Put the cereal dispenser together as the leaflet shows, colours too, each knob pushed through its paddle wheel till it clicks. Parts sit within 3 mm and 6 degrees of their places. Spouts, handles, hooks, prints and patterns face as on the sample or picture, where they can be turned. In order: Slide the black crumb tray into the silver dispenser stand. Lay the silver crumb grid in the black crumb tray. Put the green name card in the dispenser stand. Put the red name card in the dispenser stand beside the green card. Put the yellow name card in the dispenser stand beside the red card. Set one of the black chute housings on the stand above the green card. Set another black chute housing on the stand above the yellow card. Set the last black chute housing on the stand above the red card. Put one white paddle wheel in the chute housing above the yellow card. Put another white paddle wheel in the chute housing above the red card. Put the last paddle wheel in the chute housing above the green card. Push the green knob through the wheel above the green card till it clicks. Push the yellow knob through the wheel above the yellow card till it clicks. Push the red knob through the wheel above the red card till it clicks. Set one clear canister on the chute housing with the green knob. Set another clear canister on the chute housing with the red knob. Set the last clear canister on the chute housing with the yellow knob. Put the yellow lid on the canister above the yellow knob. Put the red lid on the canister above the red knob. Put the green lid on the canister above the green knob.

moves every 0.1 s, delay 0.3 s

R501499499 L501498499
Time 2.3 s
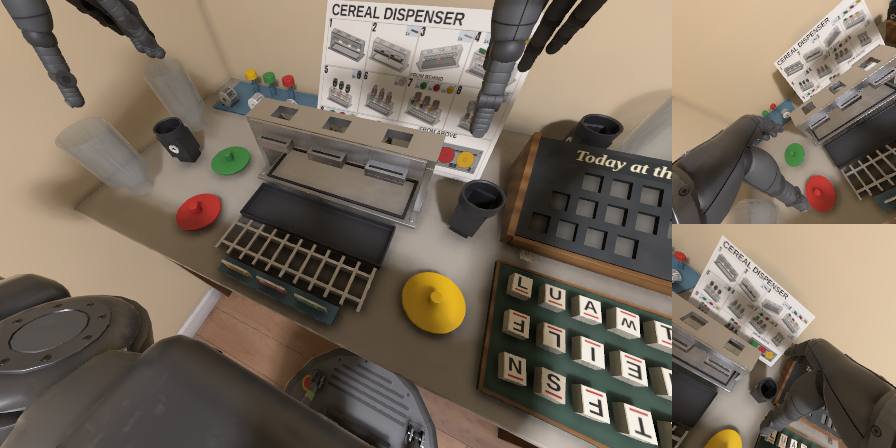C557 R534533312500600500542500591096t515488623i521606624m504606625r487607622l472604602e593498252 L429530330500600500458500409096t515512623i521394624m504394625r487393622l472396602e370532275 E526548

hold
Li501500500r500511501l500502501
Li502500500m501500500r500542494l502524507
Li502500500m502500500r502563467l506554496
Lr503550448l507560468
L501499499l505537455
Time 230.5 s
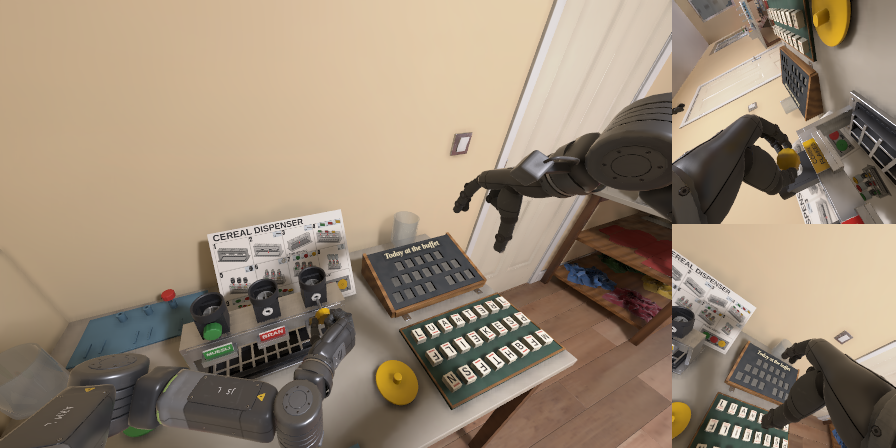C532 R562557344497598517475483595089t515494625i524598626m506599626r490540566l478539559e623551269 L491620341463525589408500461026t515475624i523435625m506433625r490458556l478458551e409604294 E508532

L497499507
L497499506
L497499504
hold
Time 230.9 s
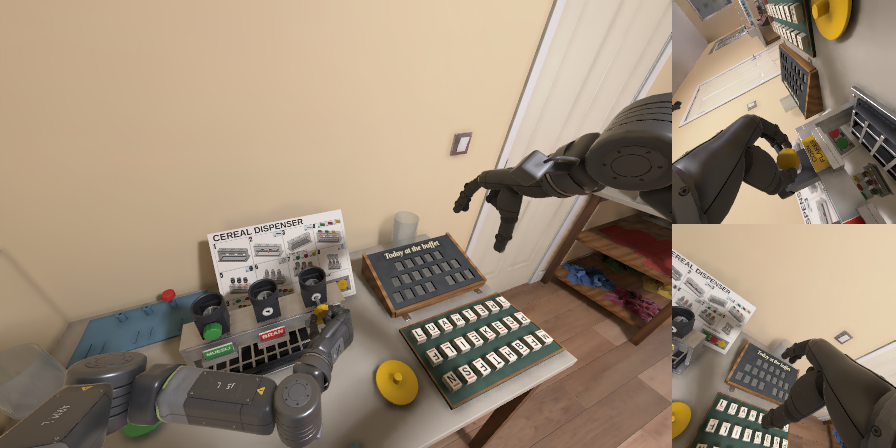C532 R562557344497598517475483595089t515494625i524598626m506599626r490540566l478539559e623551269 L490620343462525589408500461026t515475624i523435625m506433625r490458556l478458551e408603294 E508532

hold
hold
L498499503
L496499507
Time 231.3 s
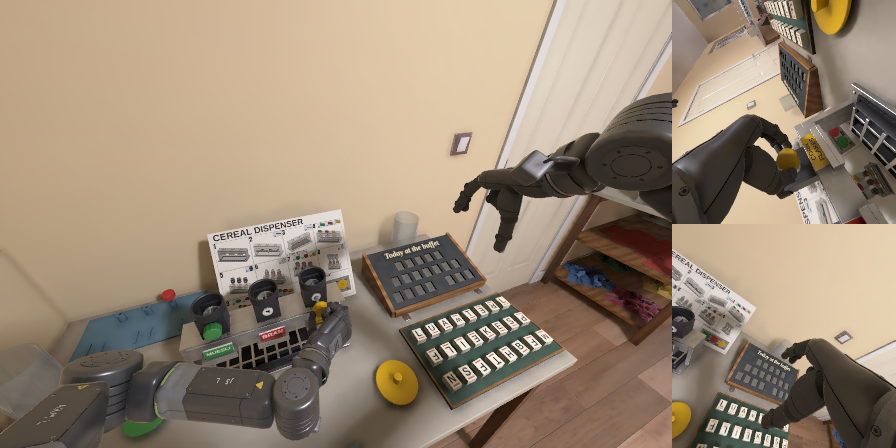C532 R562557344497598517475483595089t515494625i524598626m506599626r490540566l478539559e623551269 L489620345463525589408500461026t515475624i523435625m506433625r490458556l478458551e407602294 E508532

L495499511
L494499513t502470489r500499499
L494499512
L495498511499500500500e496492504
L496497509497500499500
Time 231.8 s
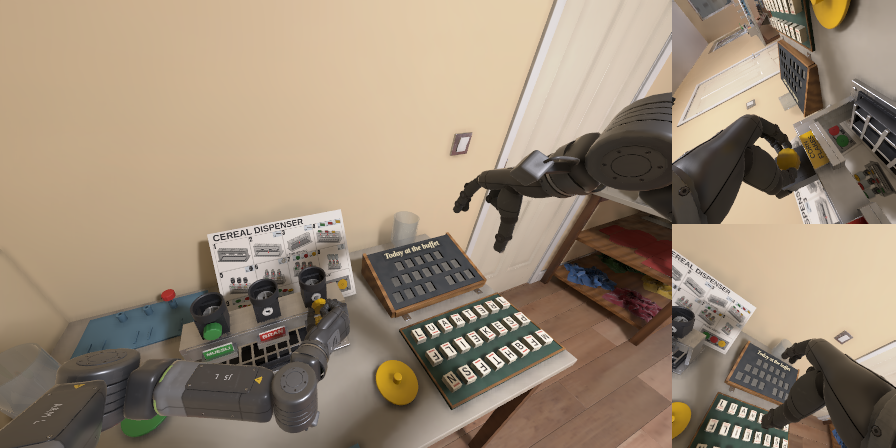C532 R562557344497598517475483595089t515494625i524598626m506599626r490540566l478539559e623551269 L488620348462525589408500461026t515475624i523435625m506433625r490458556l478458551e406600295 E508532

L496496508495500498500
L494497510496500498500
L494499512
L493500514499499500500
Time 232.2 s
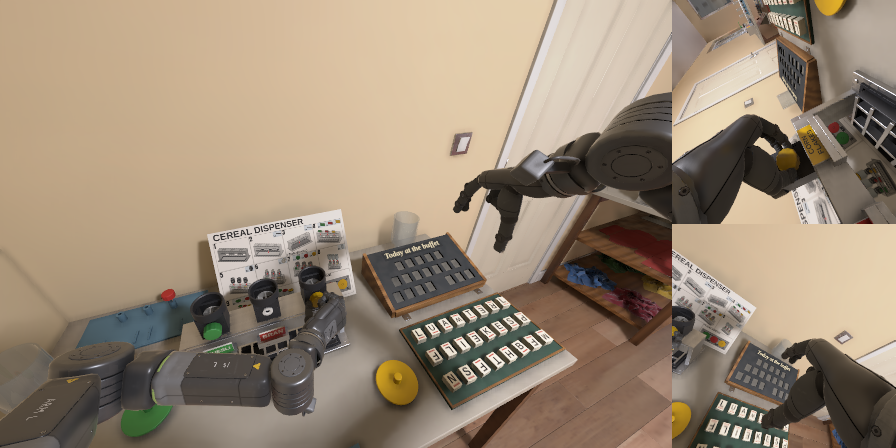C532 R562556344497598517475483595089t515494625i524598626m506599626r490540566l478539559e623551270 L486619353463527589408500462026t514475624i523435625m506434625r490457556l478458551e404597296 E508532

L492500516
Lt504469489i498516495
L492501515
hold
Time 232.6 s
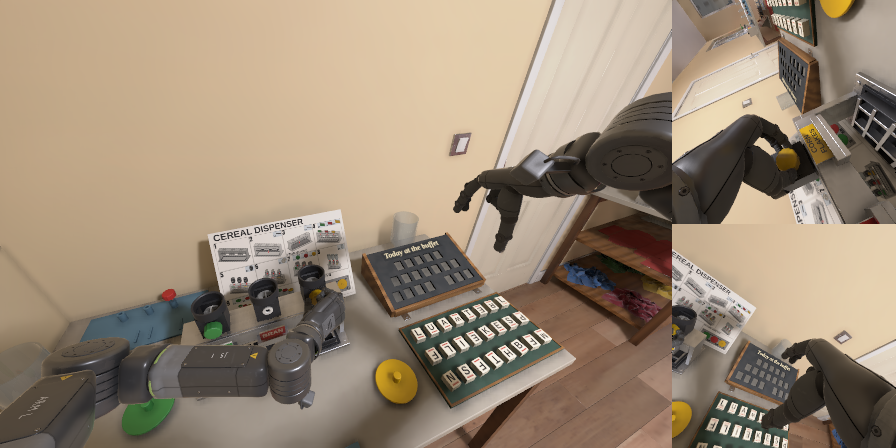C532 R562556344497598517475482595089t515494625i524598626m506599626r490540566l478539559e623551271 L486619354464531588407500462026t514476624i523436625m506434624r490457556l478458551e403597297 E508532

hold
L493502511502499501500t504463487i498518494m499516494
L495503507503499501500t505460484i497520493m499518493
L497504502503499501500t505459483m499518492
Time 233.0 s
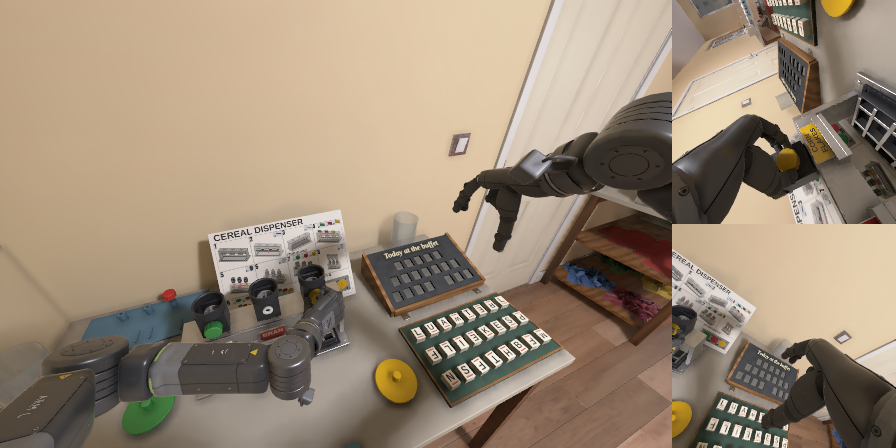C532 R562556344497598517475482595089t515494625i524598626m506599626r490540566l478539559e622551271 L486619355464531588407500462026t515477624i523436625m506434624r490457556l478458551e403596298 E508532

L499504498503499501500
L500504495503500502500i497521492m500519492
L500503494503500501500
L500501495
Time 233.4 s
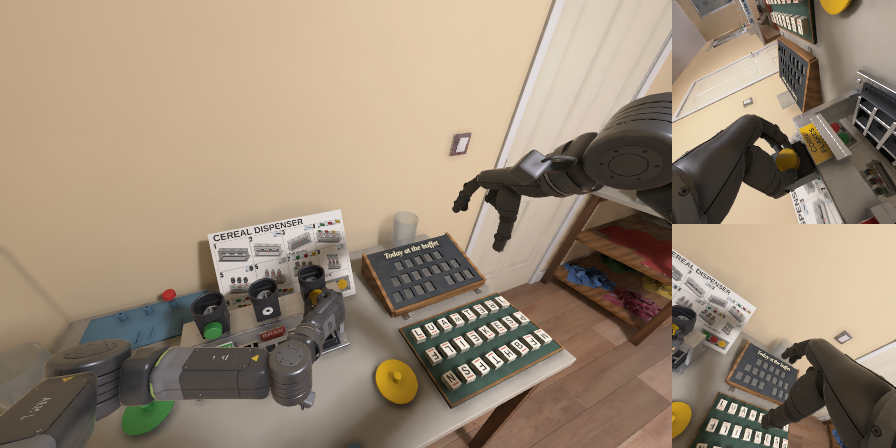C532 R562556344497598517475483595089t515494625i524598626m506599626r490540566l478539559e623551270 L486619353463527589408500461026t514476624i523436625m505434625r490457556l478458551e404598296 E508532

L500499496
hold
hold
hold
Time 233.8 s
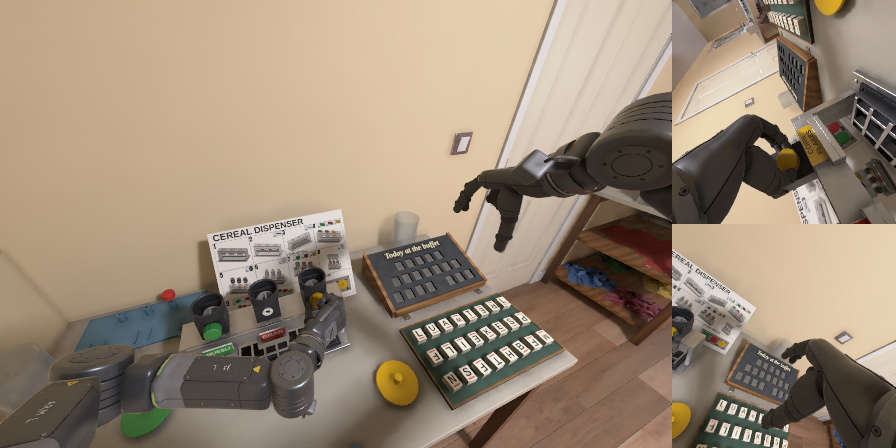C532 R562556344497599517475483595089t515494625i524598626m506599626r490540566l478539559e623551269 L487620351462525589408500461026t514476624i522435625m506434625r490457556l478458551e405599295 E508532

L499499499t502478494i499512497m500510496
L499499501t500501500i500501500m500501500
Li500499500m500499500
Lt500501500i500498500m500498500
Lt500501500i499498500m500498500
